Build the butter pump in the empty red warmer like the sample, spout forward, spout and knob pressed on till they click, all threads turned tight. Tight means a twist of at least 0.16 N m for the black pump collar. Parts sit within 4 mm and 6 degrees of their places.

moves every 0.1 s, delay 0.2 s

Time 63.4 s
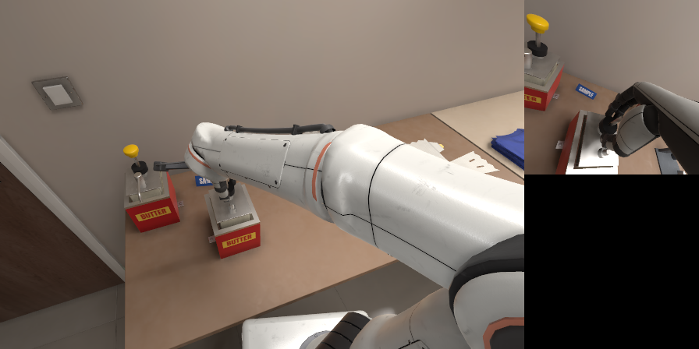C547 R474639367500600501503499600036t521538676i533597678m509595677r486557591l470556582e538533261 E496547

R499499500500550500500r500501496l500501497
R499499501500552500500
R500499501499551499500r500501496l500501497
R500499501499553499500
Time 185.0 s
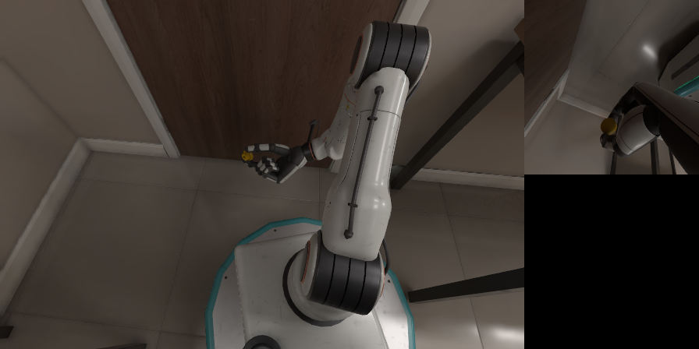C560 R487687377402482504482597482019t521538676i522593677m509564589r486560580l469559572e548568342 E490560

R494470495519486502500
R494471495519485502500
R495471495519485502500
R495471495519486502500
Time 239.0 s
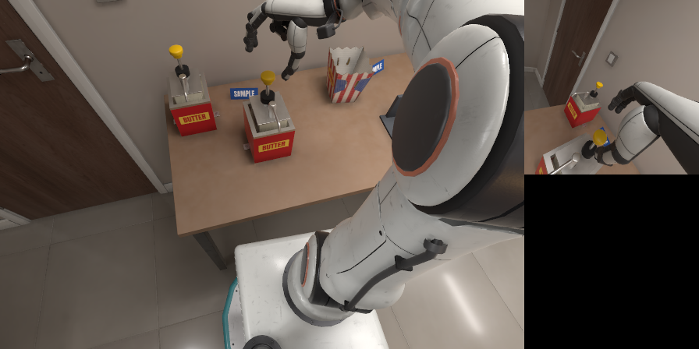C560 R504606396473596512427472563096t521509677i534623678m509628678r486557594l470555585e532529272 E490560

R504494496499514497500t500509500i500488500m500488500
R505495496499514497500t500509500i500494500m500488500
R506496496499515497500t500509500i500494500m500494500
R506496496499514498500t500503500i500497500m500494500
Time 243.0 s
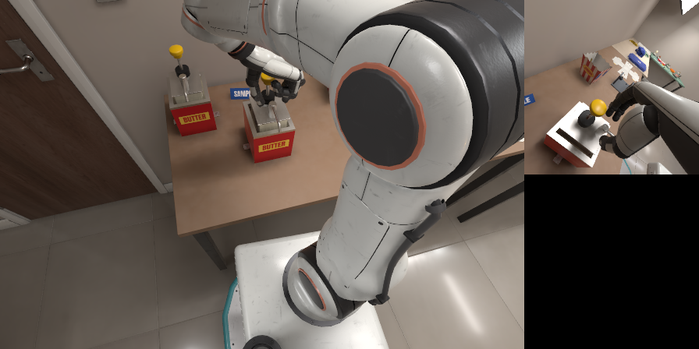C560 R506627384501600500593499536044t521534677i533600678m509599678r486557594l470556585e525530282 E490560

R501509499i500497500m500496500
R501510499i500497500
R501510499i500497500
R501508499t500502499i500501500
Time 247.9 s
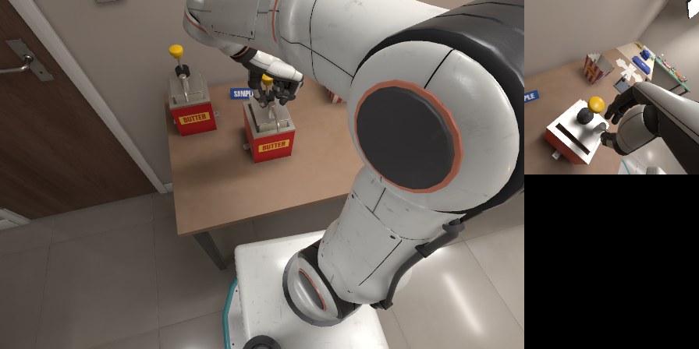C560 R506624381500600501591500541029t522541677i534591678m509592678r486558586l469557577e527529278 E490560

R508464471
R506469475r500500503l500500502
R505477481r500501502
R504483485r500501502
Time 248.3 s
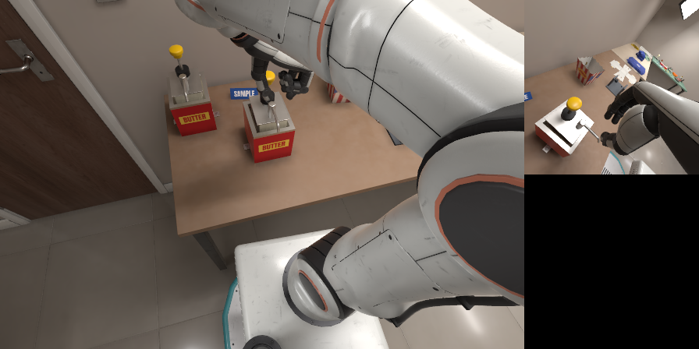C560 R509610370499600502591500541030t521541677i534591678m509592678r486556591l470556584e535529265 E490560

R503489488
R502495491r500500501
R502498492
hold
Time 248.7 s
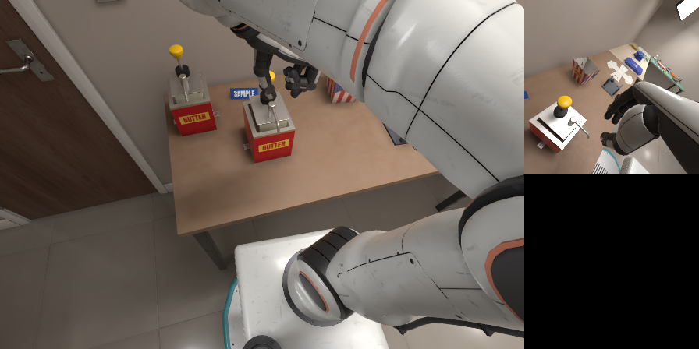C560 R510601363500600501591500541030t521541677i534591678m509592678r486557593l469555585e540530259 E490560

hold
R501500500
hold
hold
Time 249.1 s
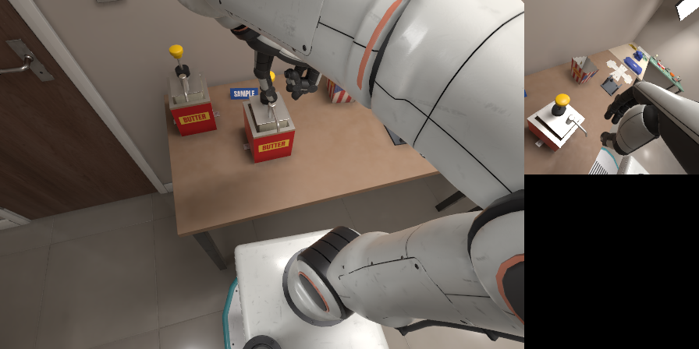C560 R510601361500600501591500541030t521541677i534591678m509592678r486557593l469555585e541530257 E490560

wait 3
R500500500500499500500
hold
hold
R501499500
hold
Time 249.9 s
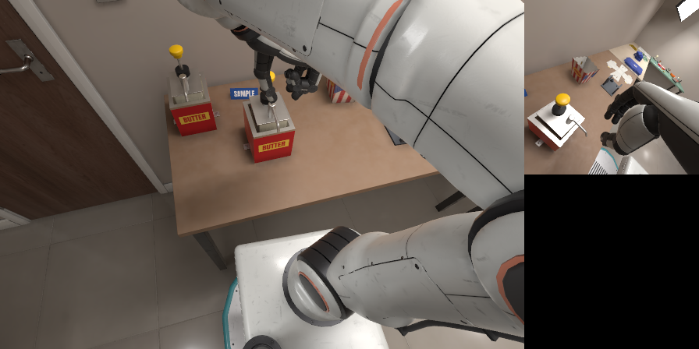C560 R510601361500600500591500542030t521541677i534591678m509592678r486557593l469555585e541530257 E490560

hold
hold
hold
hold
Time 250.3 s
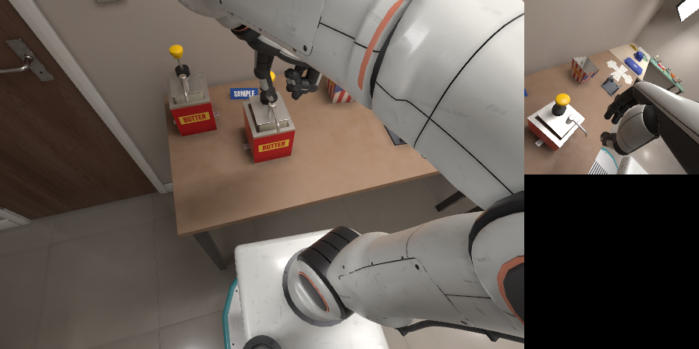C560 R510601361500600500591500542030t521541677i534591678m509592678r486557593l469555585e541530257 E490560

hold
hold
hold
hold
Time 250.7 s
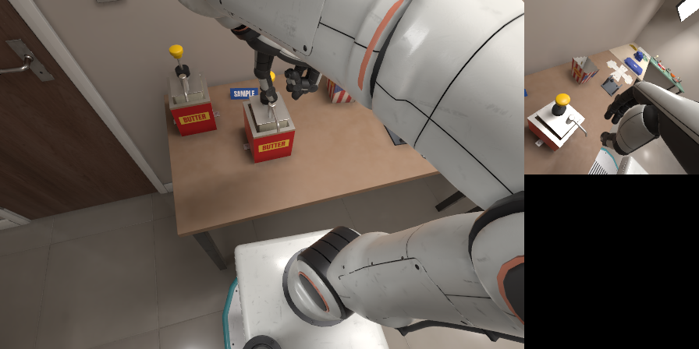C560 R510601361500600500591500542030t521541677i534591678m509592678r486557593l469555585e541530257 E490560

done
